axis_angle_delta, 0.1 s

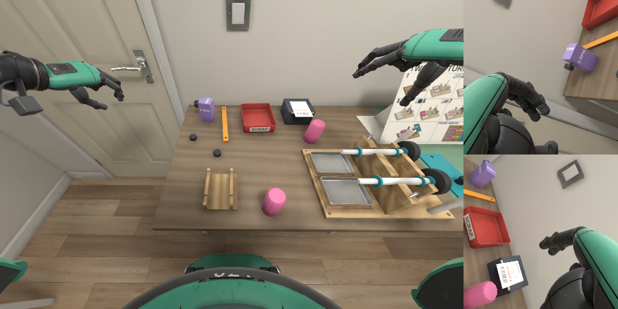R 470 -347 313, 41 -6 -91, 68 69 26, 96, tips 15 -12 123, 24 105 124, 6 106 125, -10 40 66, -22 39 60. L 521 351 241, 41 7 -91, -68 69 -25, 32, tips 15 -23 124, 23 -70 125, 6 -70 125, -10 -40 66, -22 -39 59. Base. Head 0 46. Camera 124 2 494, 62 0 -78, 0 -100 0

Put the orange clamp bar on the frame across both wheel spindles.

right position: -0.1 -0.1 0.0; rotation: 0.92 -0.40 0.03 0.1; thumb: 0.0 0.0 0.0; index: -0.1 0.0 0.0; middle: 0.0 0.0 0.0; ring: 0.0 0.0 0.0; little: 0.0 0.0 0.0
left position: -0.1 -0.2 0.1; rotation: 0.89 -0.44 0.07 0.1; gripper: 3.2; thumb: 0.0 0.0 0.0; index: 0.0 0.0 0.0; middle: 0.0 0.1 0.0; ring: 0.0 0.0 0.0; little: 0.0 0.0 0.0
base: 1.7 3.8 0.0
